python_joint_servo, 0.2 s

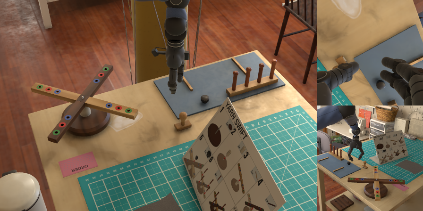R joints 117 20 -126 97 -62 21 3, 805 -81 1035, 0 -1 -100, -95 31 0, 45, tips 0 -34 177, 15 33 178, -15 33 179. Torso joints 741. Base. Camera 2104 -316 2163, -72 9 -69, 15 99 -2
arm.servo_j([2.034, 0.347, -2.195, 1.693, -1.077, 0.372, 0.048])
arm.gripper.move(0.045)
arm.move_thumb(0.000, -0.034, 0.177)
arm.move_index(0.015, 0.033, 0.178)
arm.move_middle(-0.015, 0.033, 0.179)
torso.move(0.741)
base.move(0.000, 0.000, 0.000)

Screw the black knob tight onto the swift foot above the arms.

arm.servo_j([2.032, 0.300, -2.196, 1.688, -1.052, 0.376, -0.067])
arm.move_index(0.015, 0.032, 0.179)
arm.move_middle(-0.015, 0.032, 0.178)
